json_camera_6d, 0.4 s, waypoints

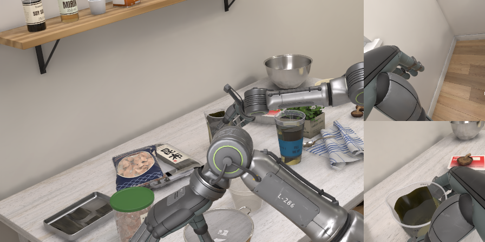R 134 14 2095, -59 60 55, 38 -40 84, 77, tips 18 8 148, 25 102 149, 5 104 149, -15 100 145, -33 99 130. L -9 254 1120, 10 92 39, 99 -9 -6, 114, tips 18 13 147, 25 -124 148, 5 -124 149, -15 -125 145, -33 -123 122. Camera 935, -10 -92 -39
{"right": {"position": [0.134, 0.014, 2.095], "rotation": [-0.715, -0.699, -0.009, 0.377, -0.396, 0.838], "gripper": 0.077, "thumb": [0.018, 0.008, 0.148], "index": [0.025, 0.102, 0.149], "middle": [0.005, 0.104, 0.149], "ring": [-0.015, 0.100, 0.145], "little": [-0.033, 0.099, 0.130]}, "left": {"position": [-0.009, 0.254, 1.120], "rotation": [0.017, -0.391, 0.920, 0.994, -0.089, -0.056], "gripper": 0.114, "thumb": [0.018, 0.013, 0.147], "index": [0.025, -0.124, 0.148], "middle": [0.005, -0.124, 0.149], "ring": [-0.015, -0.125, 0.145], "little": [-0.033, -0.123, 0.122]}}

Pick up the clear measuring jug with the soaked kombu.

{"right": {"position": [0.134, -0.023, 2.051], "rotation": [-0.734, -0.677, -0.049, 0.316, -0.404, 0.859], "gripper": 0.062, "thumb": [0.020, 0.041, 0.144], "index": [0.025, 0.083, 0.148], "middle": [0.005, 0.093, 0.148], "ring": [-0.015, 0.097, 0.145], "little": [-0.033, 0.099, 0.130]}, "left": {"position": [-0.009, 0.254, 1.120], "rotation": [0.017, -0.392, 0.920, 0.995, -0.088, -0.056], "gripper": 0.114, "thumb": [0.018, 0.013, 0.147], "index": [0.025, -0.124, 0.148], "middle": [0.005, -0.124, 0.149], "ring": [-0.015, -0.125, 0.145], "little": [-0.033, -0.123, 0.122]}}
